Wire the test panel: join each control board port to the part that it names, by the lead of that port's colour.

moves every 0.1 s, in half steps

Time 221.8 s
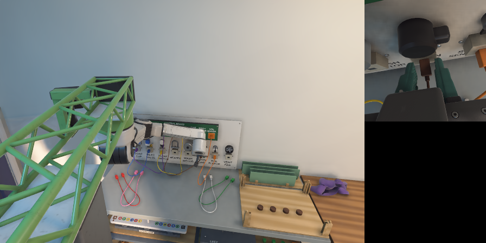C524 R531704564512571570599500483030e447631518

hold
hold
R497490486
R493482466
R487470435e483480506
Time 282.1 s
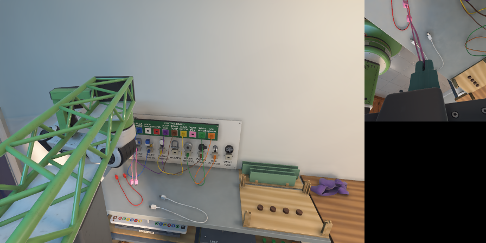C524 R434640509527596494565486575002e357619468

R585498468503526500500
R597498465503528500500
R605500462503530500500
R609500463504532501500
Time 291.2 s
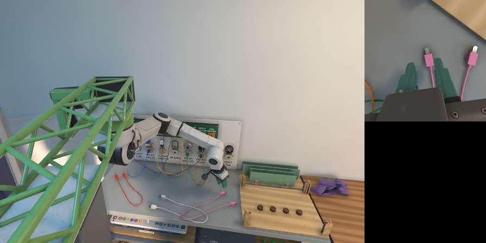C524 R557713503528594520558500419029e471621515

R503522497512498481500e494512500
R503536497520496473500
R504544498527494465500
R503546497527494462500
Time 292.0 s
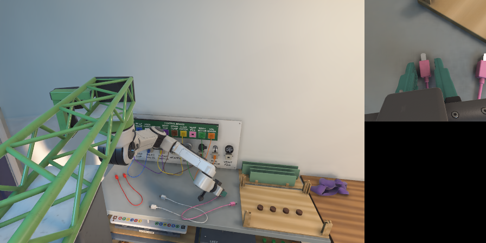C524 R559727502556570544562500421029e464641511

Re506496500
hold
hold
hold
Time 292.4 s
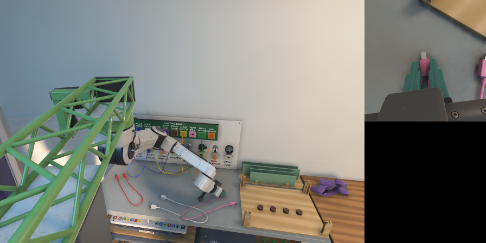C524 R559728503556570544562500422014e465640511

hold
hold
R500482500
R496460496
R480428489499500499500e478458520
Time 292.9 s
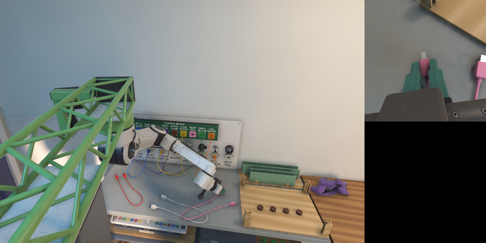C524 R558722502556570544562500422014e464638512

R464408483498500493500e458448527
R451404479497500477500e419470525
R444414478492500459500e376508515
R443424482489500445500e346536500
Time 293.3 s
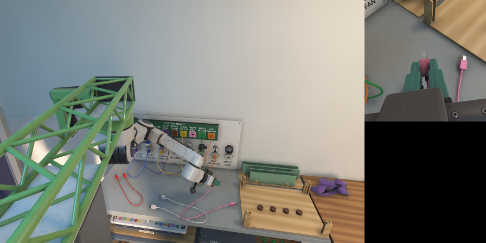C524 R547703498569559541560484422014e448632517

R446430487486502440500e334552478
R447432492483504437500e329558457
R446432496478504438500e328560434
R443430502473506441500e336554417
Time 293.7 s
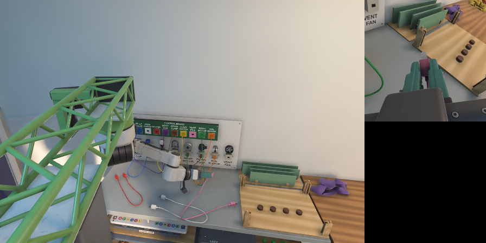C524 R537691496588533534547454425014e413643509

R441430510469508446500e352548404
R438432522465508453500e371532403
R437430534459506459500e394516411
R436434553452500469500
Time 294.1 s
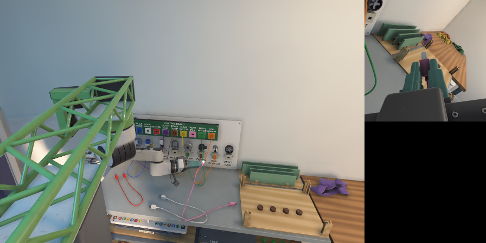C524 R523674502597507525520420443014e386649491

R438440568448494476500
R449450586450484480500
R460462600451474482500
R473478613456466480500
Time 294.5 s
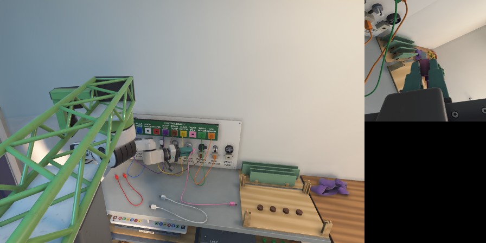C524 R513665521593504536512403478015e377646484

R484490619463462478500
R496502623473464480500
R505512626481470482500
R510516620488480489500
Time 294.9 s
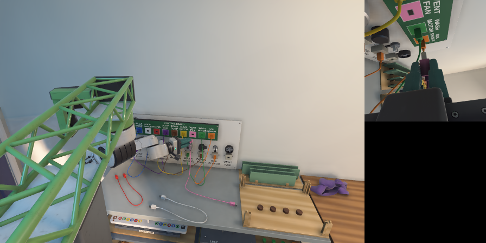C524 R512665548583500556501400499015e384656483

R513516606496490496500
R512512575
R508508546
R505502521
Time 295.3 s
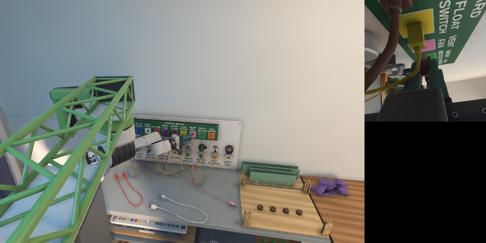C524 R514668562581500558500400500015e391657490

R502500507500500500500
hold
R501500499
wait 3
R501500499
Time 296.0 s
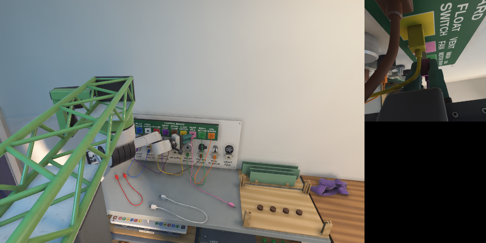C524 R514668562581500558500400500015e392656490

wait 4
R500498503
R500498506501498501500
R502498510
R502500510500500500500
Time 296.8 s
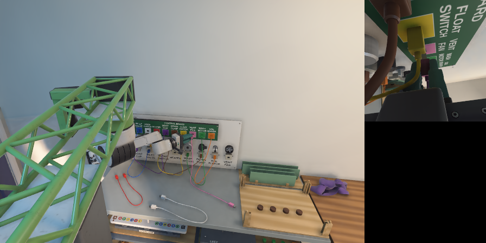C524 R514667563581500559500400500015e392656491

R500500511
R500498511
R502498513
R503498514
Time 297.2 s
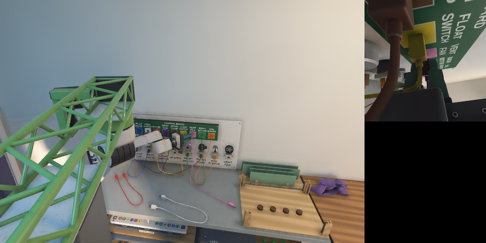C524 R515667565581500558500400500015e393655492

R503500517
R503500517
R503498520
R504498525
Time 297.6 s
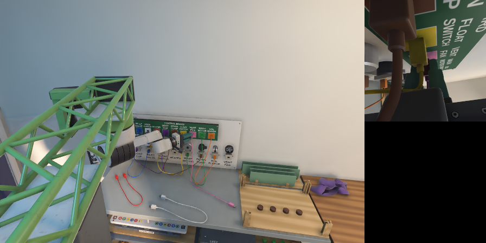C524 R515667566582500558500400500015e394655493

R504498528
R505500530
R504500528
R504498531
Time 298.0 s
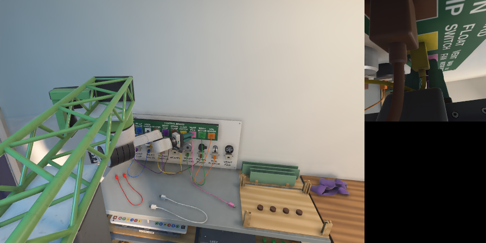C524 R515667567582499557499400500015e394654493

R500500503501496501500
hold
R501500501
R503500503499500501500
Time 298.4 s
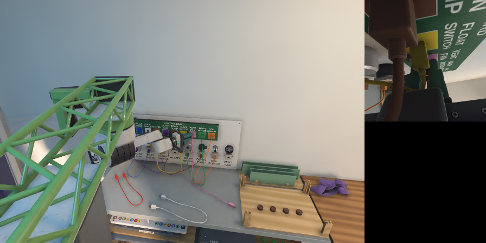C524 R515667567581499558499400499015e394656493

hold
hold
R500500500499498501500
R500498497
hold
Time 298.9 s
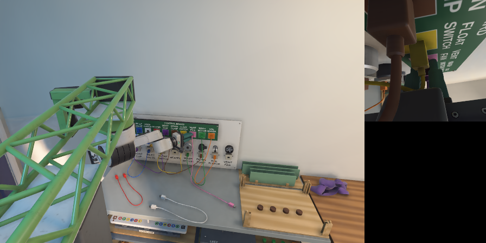C524 R515667567581500559500400500015e394656493

hold
R500500497501500501515
hold
hold
hold
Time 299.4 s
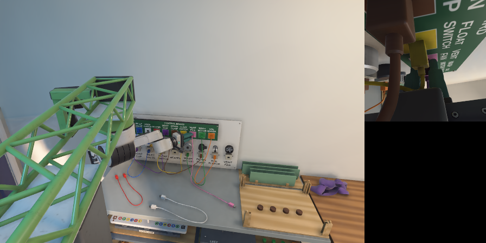C524 R515668567581500559500400500019e394656493

hold
R499498499
hold
hold
